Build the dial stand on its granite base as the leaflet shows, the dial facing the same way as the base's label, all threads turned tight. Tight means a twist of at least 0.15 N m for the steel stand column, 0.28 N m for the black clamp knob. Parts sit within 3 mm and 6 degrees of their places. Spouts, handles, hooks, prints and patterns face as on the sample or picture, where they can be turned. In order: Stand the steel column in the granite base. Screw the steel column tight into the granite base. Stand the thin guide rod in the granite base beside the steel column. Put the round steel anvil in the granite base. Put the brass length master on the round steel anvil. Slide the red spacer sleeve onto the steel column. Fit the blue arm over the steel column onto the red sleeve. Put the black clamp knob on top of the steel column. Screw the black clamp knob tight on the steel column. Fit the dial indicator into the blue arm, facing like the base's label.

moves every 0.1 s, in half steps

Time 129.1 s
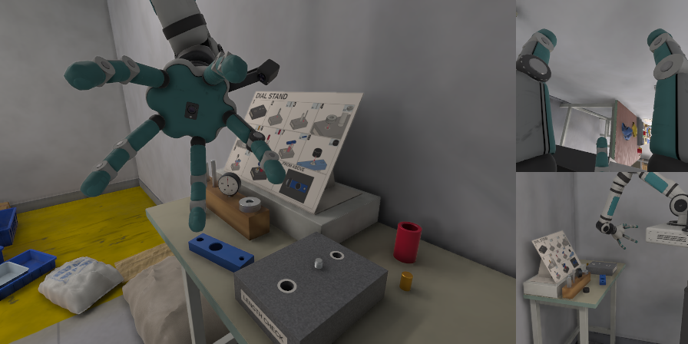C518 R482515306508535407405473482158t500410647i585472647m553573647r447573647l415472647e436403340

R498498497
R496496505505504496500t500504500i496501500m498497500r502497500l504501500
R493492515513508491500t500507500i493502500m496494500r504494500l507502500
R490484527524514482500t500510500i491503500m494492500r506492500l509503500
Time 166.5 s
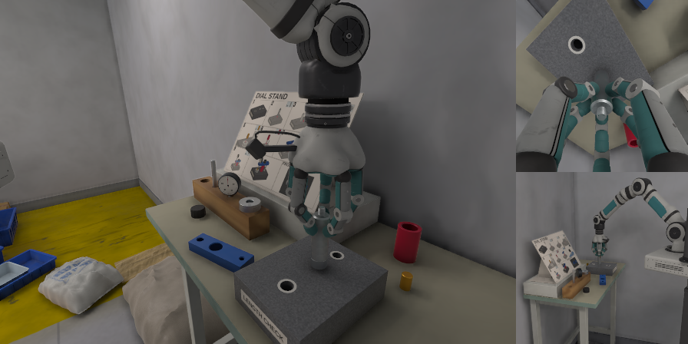C518 R523552338500600500587500550022t500480647i518495647m510516647r489515647l481495646e439433319

R496498501500602500500
R496498501500602500500
R494498502501602502500
R494498502501602502500
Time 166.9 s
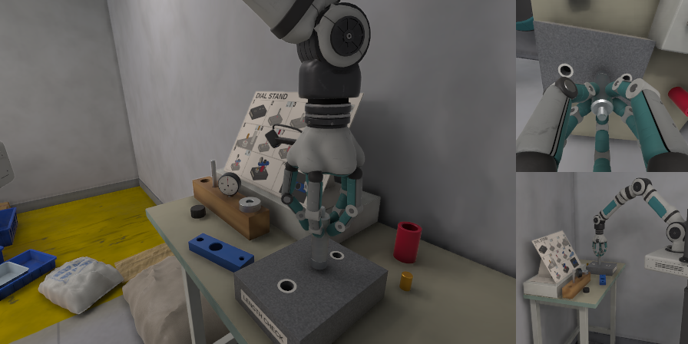C518 R523552338500600500597500475022t500481647i519495647m510516647r489515647l482495646e439434319

R496498501500602500500
R496498501500602500500
R495498504502602499500
R497498502502602499500
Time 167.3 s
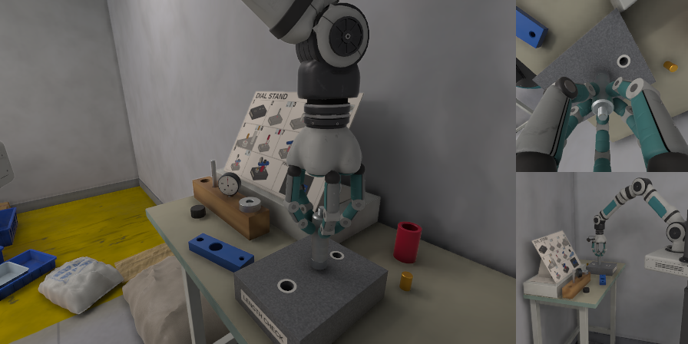C518 R522552338500600500560500420022t500481647i519495647m511516647r490516647l482496646e439433319

R497498502501602502500
R497498502501602502500
R497498502500602500500
R497498502500602500500
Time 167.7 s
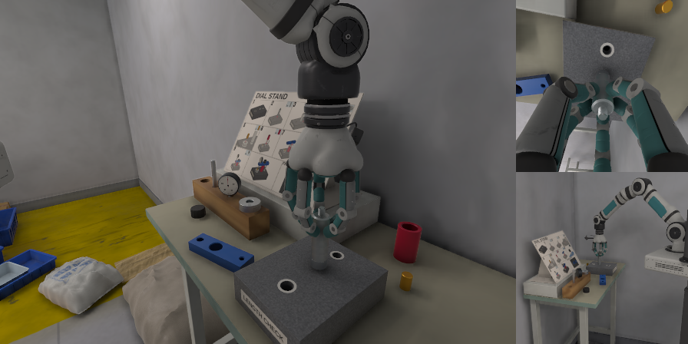C518 R522552338500600500477500403022t500481647i520495647m512516647r491515647l483496646e439433319

R497498502500602500500
R498498501500602500500
R498498501502596499500t500503498i495501498m498496498r502496498l504500498
R498498501502584499500t500501500i500501500m500501500r500501500l500501500
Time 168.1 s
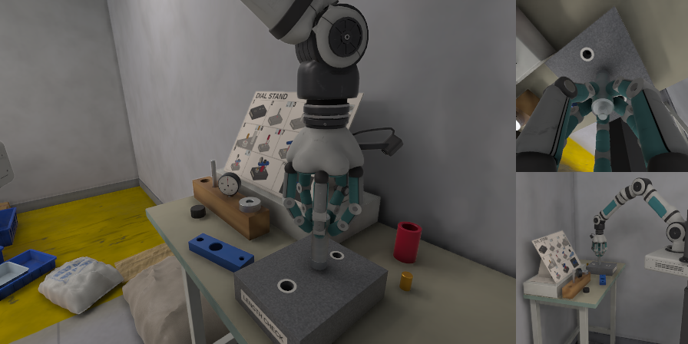C518 R522552338500600500417500444022t500480647i520494647m512515647r491515647l482495646e439433319

R498498501500558500500t500499500i501500500l499500500
R497498500500526500500m500501500r499501500
Rm500501500l499499500
Rt500499500i501500500r498501500l498499500
R499498498t500496499i504499499m502503499r497503500l496498500
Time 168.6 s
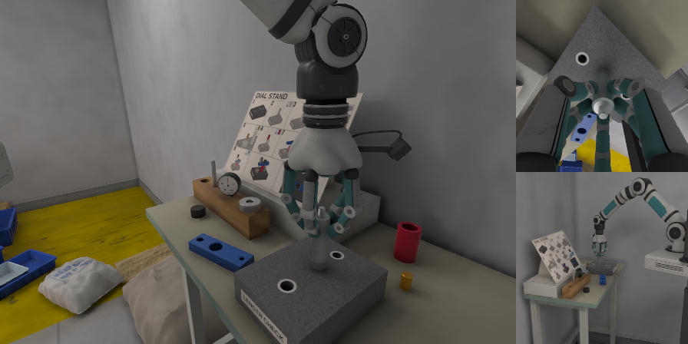C518 R522552339500600500408500461026t500479647i522494648m513517647r490517647l481495646e439433319

Rt500495499
Rt500497500m502502500r498503500
Ri500499500m501501500r498502500
R499498498500484500500t500501500l499499500
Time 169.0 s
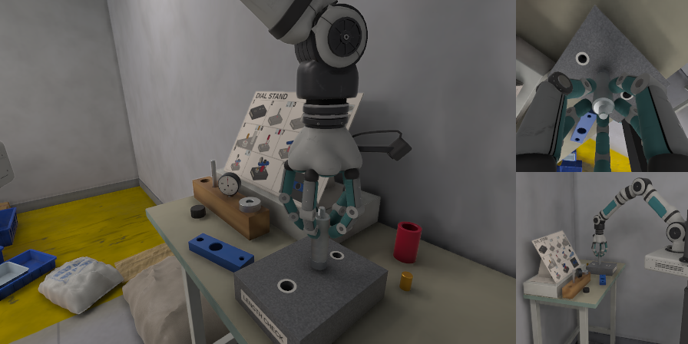C518 R522552339500600500408500460033t500474647i525493647m515519647r487519647l478494646e439433319

R499498498500454500500i498500500r499500500
R499498498500428500500
R499498498500410500500i499500500
R499498498500402500500
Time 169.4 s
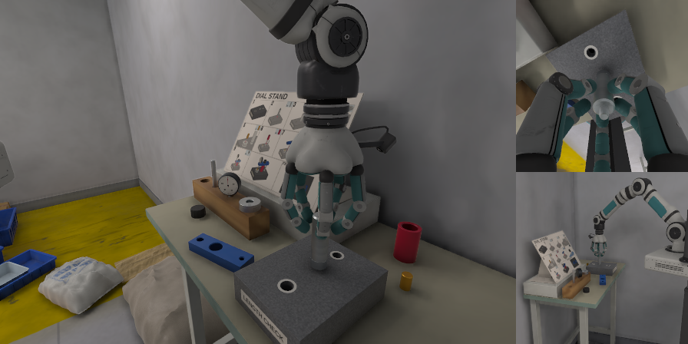C518 R522552339500600500438500421033t500475647i524493647m515520646r486520647l477493646e439434319

R498498497500398500500
R498498497500398500500
R499498498500398500500
R499498498500398500500
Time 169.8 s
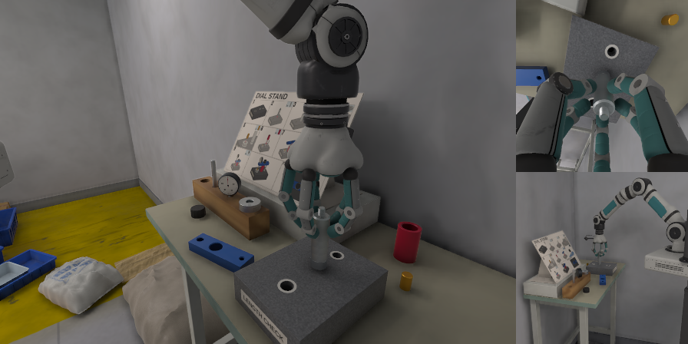C518 R522552339500600500511500401033t500475647i523493647m515520646r486520647l477493646e439433319

R499498498500398500500
R499498498500398500500
R499498498500398500500
R499498498500398500500
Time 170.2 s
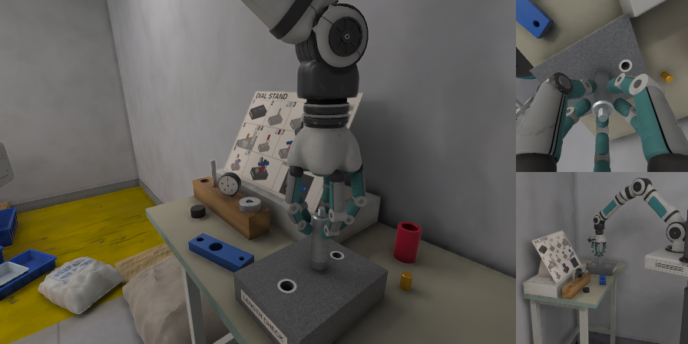C518 R522552339500600500578500437033t500475647i523493647m515520646r486520647l477493646e439434319

R498498497500398500500
R498498497500398500500
R499498498500398500500
R499498498500398500500
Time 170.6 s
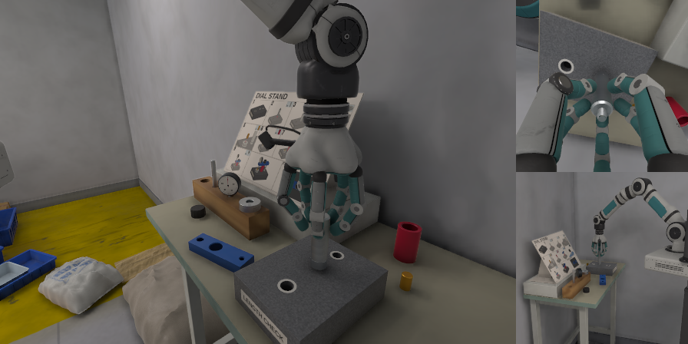C518 R522552338500600500600500510033t500475647i523493647m515520646r486520647l477493646e439433319

R497498500500398500500
R499498498500398500500
R499498498500398500500
R499498498500398500500
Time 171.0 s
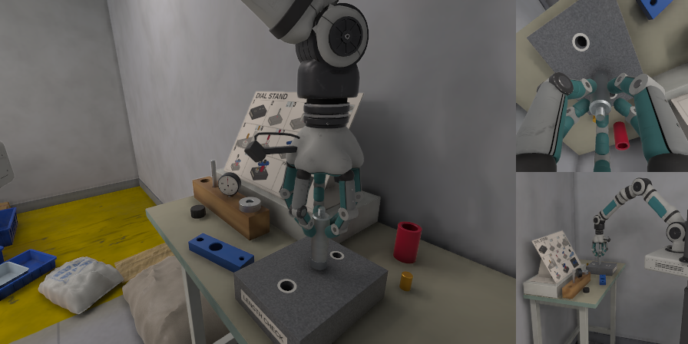C518 R522552339500600500564500577033t500475647i523493647m515520646r486520647l477493646e439434319

R499498498500398500500
R498498497500398500500
R498498497500398500500
R499498498500398500500
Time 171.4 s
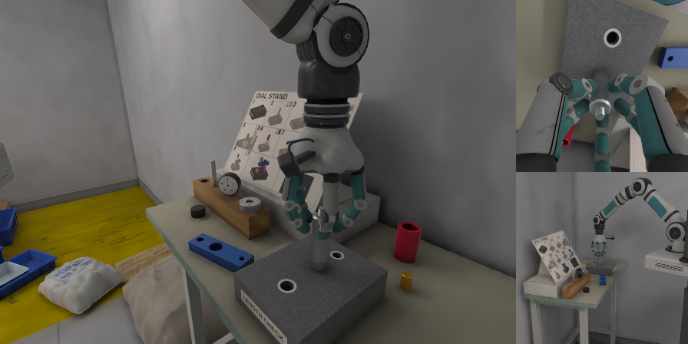C518 R522552338500600500492500600033t500475647i523493647m515520646r486520647l477493646e439434319

R499498498500400500500
R497498500502400499500
R497498500502398499500
R498498497499398498500
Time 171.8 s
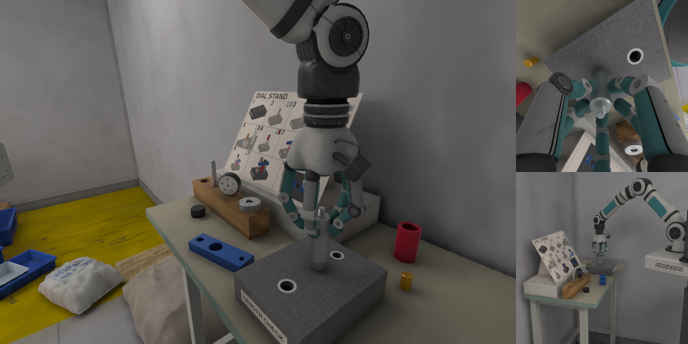C518 R522552339500600501425499566033t500475647i523493647m515520646r486520647l477493646e439433319

R499498498499398498500t500501500i498500500m499499500r501498500
R499498498500408500500t500505500i495501500m497497500r503495500l504501500
R499498498500428500500i495502500
R499498498500482500500t500505500i495502500m497496500r503495500
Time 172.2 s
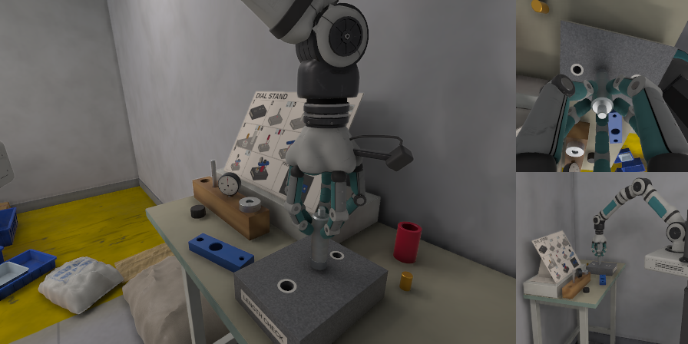C518 R522552339500600500400500510028t500478647i521493647m513518647r488518647l478493646e439434319

R499498498502542499500t500500499i499500499m497496500r503495499l504501500
R497500500502580499500t500499499m497496500r503495499l504501500
R496500498500596500500m500500499r500499500
R499500498501600502500t500505499i494503498m498497498r502497498l502501499
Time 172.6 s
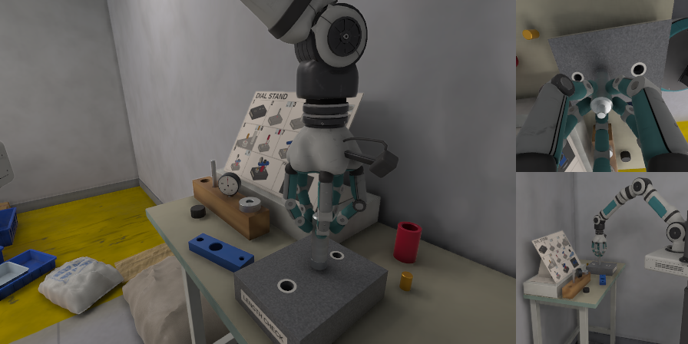C518 R522552339501600500414500552023t500477647i521492647m511515647r490514647l481494647e438433319

R499500498501602502500t500509497i490504496m496494496r505494496l507502496
R498500497500602500500t500508497m495494496
R496498498500602500500
R496498498501602502500m496494497r505493496l508501496
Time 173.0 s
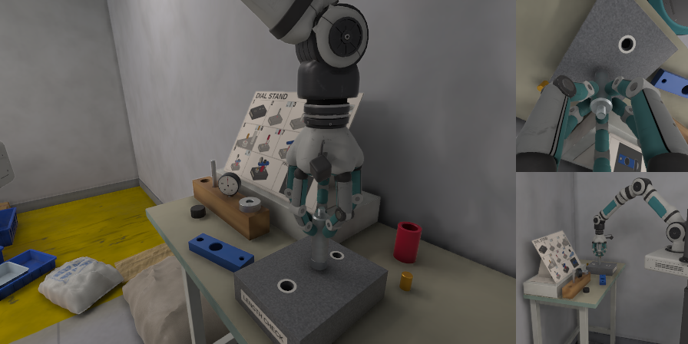C518 R523552339501600500466500594021t500479647i519494647m510515646r490514647l481495647e439433319

R496498498501602502500m497494497
R496498498500602500500
R494498499500602500500
R494498499501602502500
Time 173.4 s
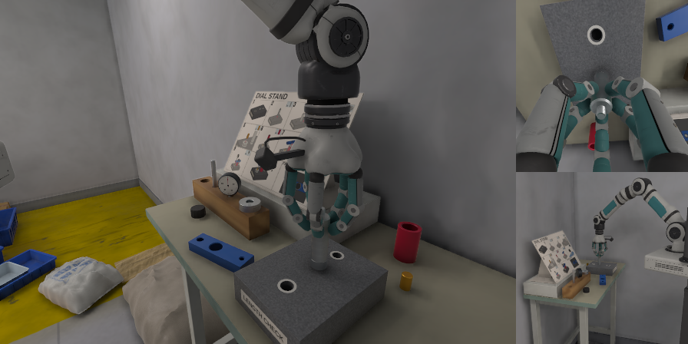C518 R523552338501600500550499587021t500479647i519494647m510515646r489514647l481495647e439433319

R494498499501602502500
R494498499501602502500
R493498500501602502500
R493498500501602502500
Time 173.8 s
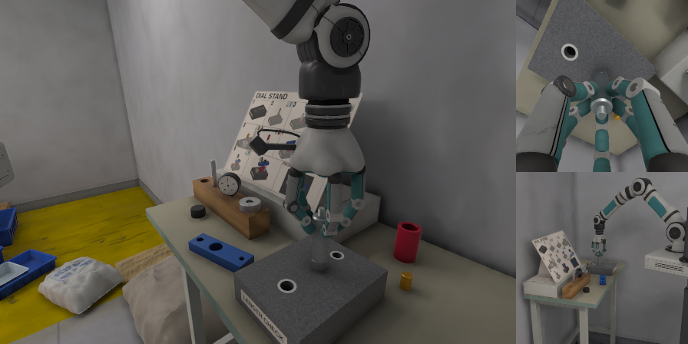C518 R523552338501600500596499527022t500480646i519494647m510515646r489515647l481495646e439433319

R493498500501602502500i493502497m498492497r506492495l509500496
R494498502501602502500
R494498502501602502500
R494498502501602502500
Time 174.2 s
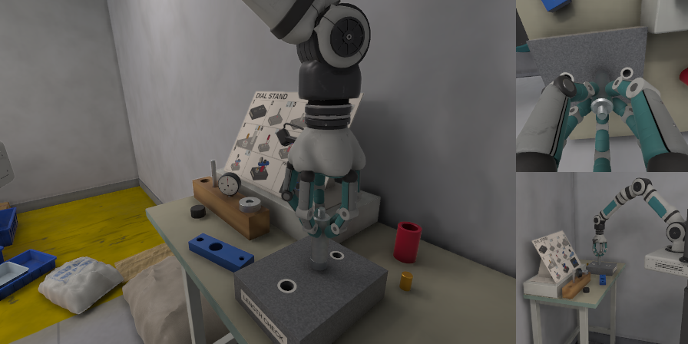C518 R523552338500600500587500452022t500480646i519494647m511516647r490515647l482495646e439433319

R495498504500602500500
R495498504500602500500
R495498504501602502500
R497498502501602502500
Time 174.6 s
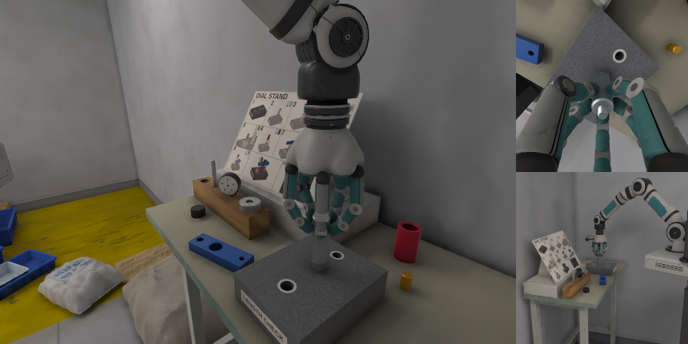C518 R522552338500600500528500404022t500480646i520494647m511515647r491515647l482495646e439434319

R497498502500602500500
R498498504500602500500
R498498504502602499500
R497498502502602499500
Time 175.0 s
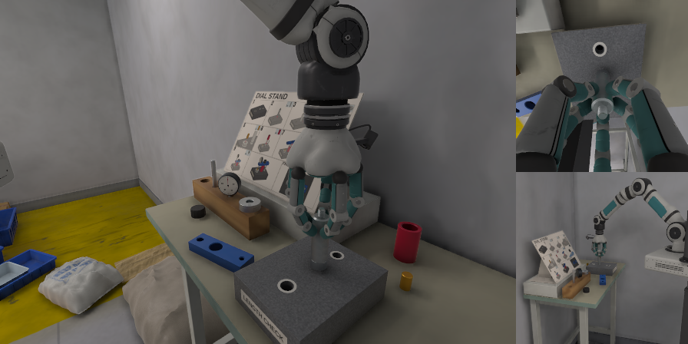C518 R522552338500600500453500412022t500480646i520494647m511515647r491515647l482495646e439434319

R498498501501598502500t500503499i495502498m498495498r502495498l505500498
R500498503501586502500t500501500i499501500m499499500r500499500l501500500
R498498501500564500500t500500499i500501500m500501500r499501500l499500500
R498498501502532499500i501500500m500501500
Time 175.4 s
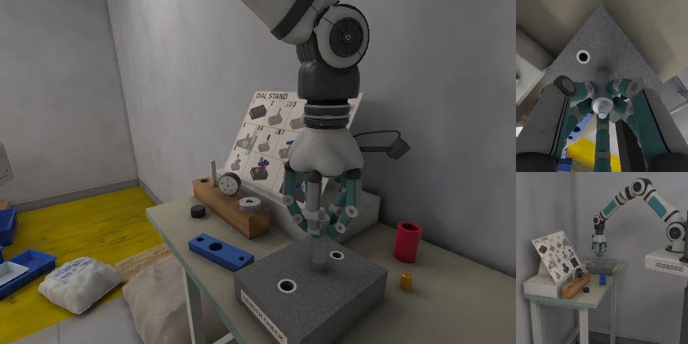C518 R522552338500600500410500457023t500479647i521494648m512516647r490516647l482495647e439434319

R498500501502510499500t500499499r499501499l499500499
Ri501500499m500501499r499501500l498499500
R499498498t500496500i503499499m502503499r498503500l496499500
Rt500497500
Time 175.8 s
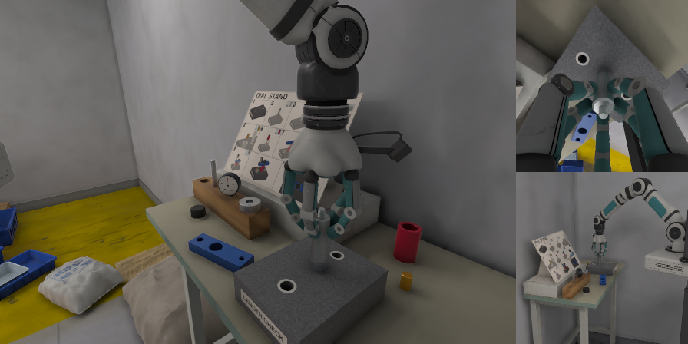C518 R522552339500600501408500461026t500478646i523493647m513517647r490516647l481495646e439434319

R499498498500488500500t500499500
R499498498500460500500i500499500r497503500l499499500
R499498498500432500500i499500500r498502500l499499500
R498498497500412500500t500500501r498501500
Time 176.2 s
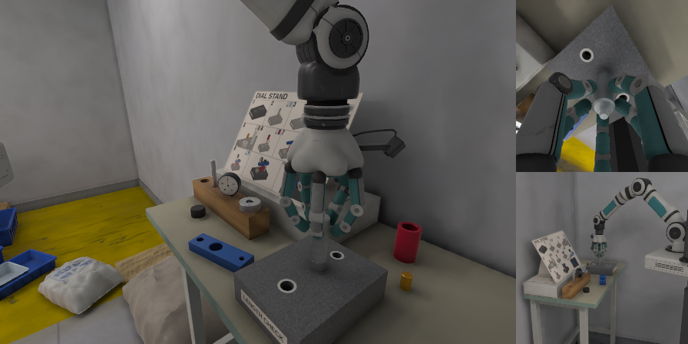C518 R522552339500600500423500437032t500476646i524492647m515519646r487520647l478494646e439434319

R498498497500402500500
R499498498500398500500
R499498498502398499500
R499498498502398499500
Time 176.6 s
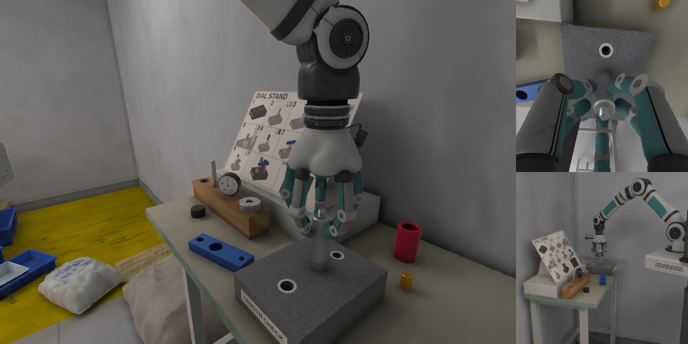C518 R522552339500600500488500401032t500476647i524493647m515519646r486520647l477493646e439434319

R499498498499398498500
R499498498499398498500
R499498498500398500500
R498498497500398500500
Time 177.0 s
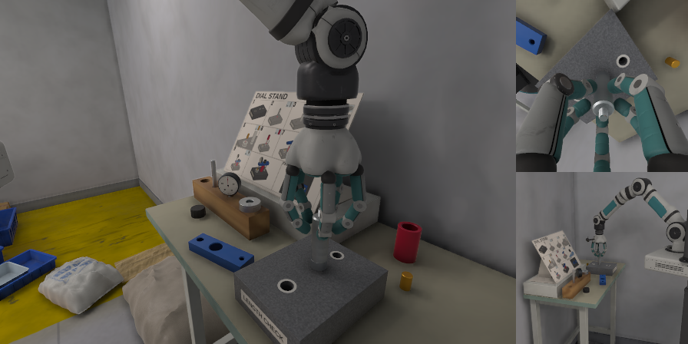C518 R522552339500600500561500421032t500476647i524493647m515519646r486520647l477493646e439434319

R498498497500398500500
R499498498500398500500
R499498498500398500500
R499498498500398500500
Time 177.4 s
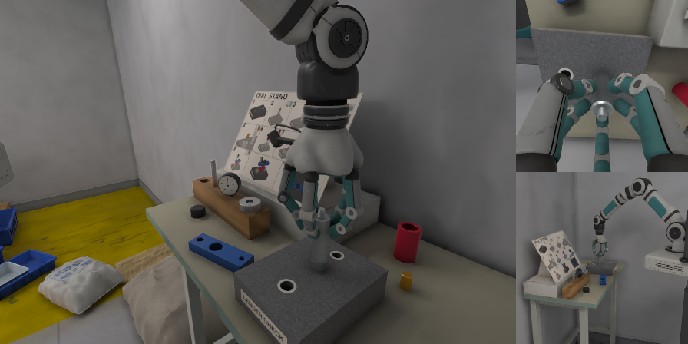C518 R522552339500600500599500486032t500476647i524493647m515519646r486520647l477493646e439434319

R499498498500398500500
R499498498500398500500
R499498498500398500500
R499498498500398500500
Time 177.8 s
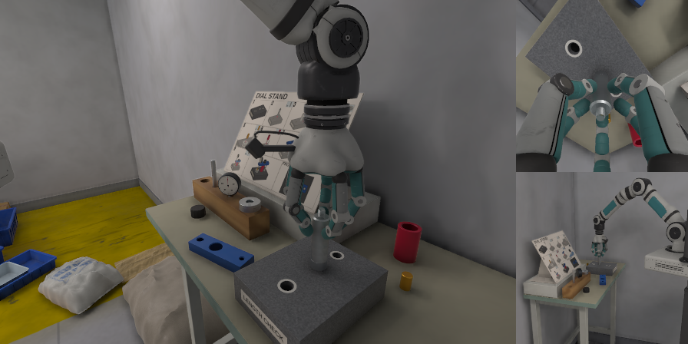C518 R522552339500600500586500552032t500476647i524493647m515519646r486520647l477493646e439434319

R496498498500398500500
R496498498500398500500
R499498498500398500500
R499498498502400499500
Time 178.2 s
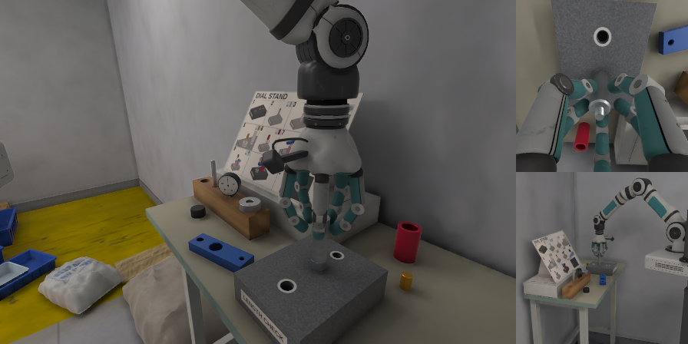C518 R522552339500600500515500599032t500476647i524493647m515519646r486520647l477493646e439434319

R499498498502400499500
R499498498499398498500
R499498498499398498500
R499498498500398500500
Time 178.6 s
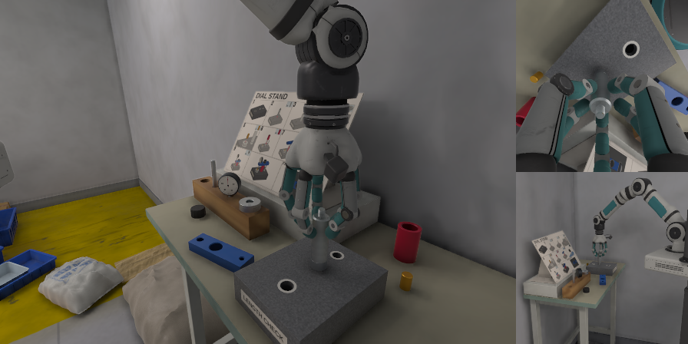C518 R522552339500600500442500581032t500476647i524493647m515519646r486520647l477493646e439434319

R498498497500398500500
R498500497500398500500t500501500i499500500m499500500r500499500
R499498498500406500500t500505500i495501500m497497500r502496500l503500501
R499498498502420499500t500506500r503495500l504501501
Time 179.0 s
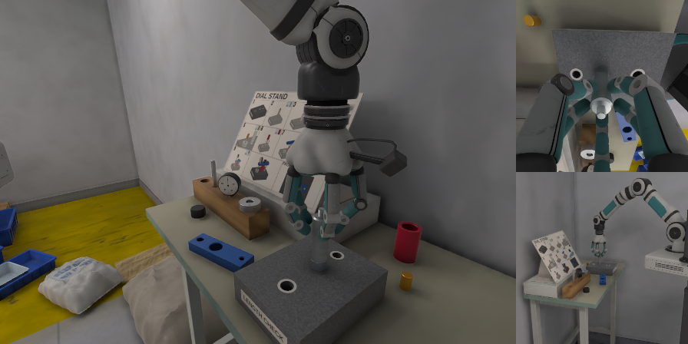C518 R522552338500600500402500520031t500477647i523493647m514519647r486519647l477493646e439434319

R499498498502470499500t500506500i495502500m497496500l504501500
R497498500500532500500t500500499i499500499m497496500r504495499l506502499
R497498500500574500500m497496500r504495500l506502500
R497500500500592500500m500500499
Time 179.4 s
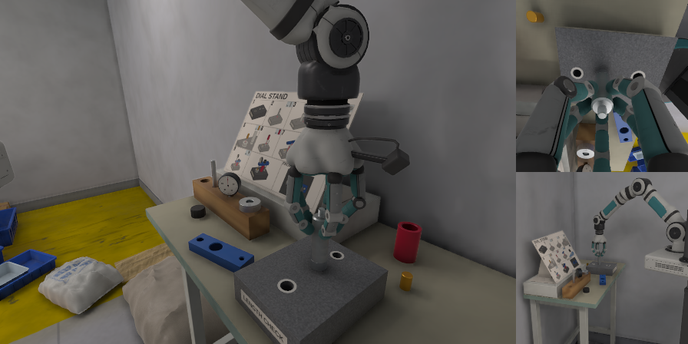C518 R522552339500600500405500531023t500478647i521493647m512515647r490514647l482494647e439434319

R498500497500600500500t500506498i494502498m498497498r502498498l503501498
R498500497500602500500t500510497i489504496m495494496r504495496l507502495
R498500497501602502500i490504496
R496498498501602502500r504494496
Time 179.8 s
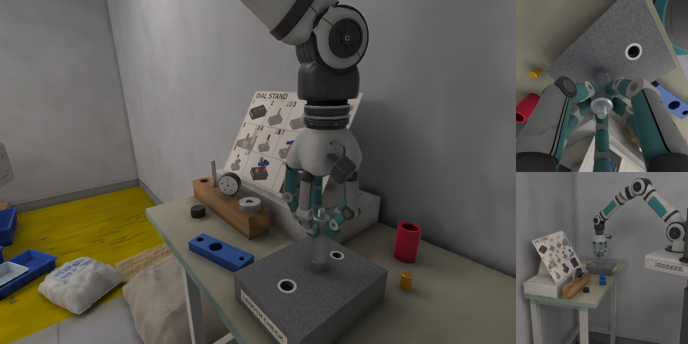C518 R523552339500600500453500588021t500480647i519494647m510515646r490514647l482495647e439434319

R496498498500602500500m497494497l508501496
R494498499500602500500r505493495l509501495
R494498499501602502500
R494498499501602502500
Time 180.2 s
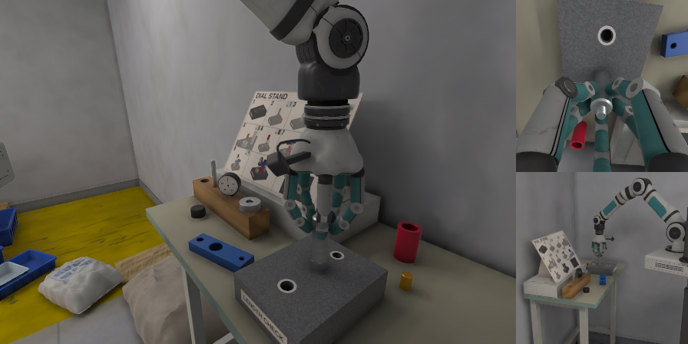C518 R523552338501600500519500598022t500480647i519494647m510515646r489514647l482495647e439434319

R494498499501602502500i493501497m498493497
R494498499501602502500
R496498501500602500500
R494498502500602500500
